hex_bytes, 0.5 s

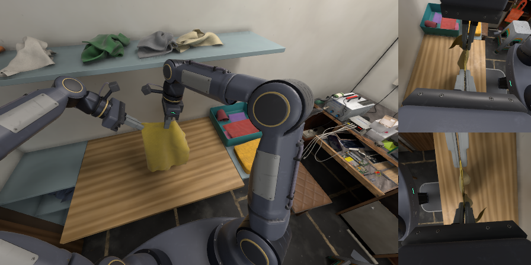R -133 413 426, -30 95 -8, -29 -1 96, 3. L -226 391 398, 61 77 19, 30 0 -96, 2. Base. Camera 1570, 0 73 68, 100 0 0

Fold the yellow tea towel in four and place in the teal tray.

81A7A5931711B0B9B2FFF80E7FD82295F6425F4FB2800800800
